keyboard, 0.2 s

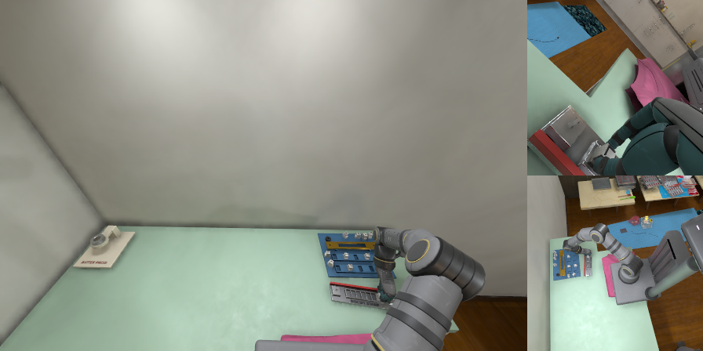R 417 737 294, -2 100 -1, -13 -2 -99, 4, tips 14 28 104, 13 51 105, 6 38 52. Base. Camera 1576, 0 58 81, 100 0 0

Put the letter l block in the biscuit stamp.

> x4 thumb -1 -2 1 index -1 1 1
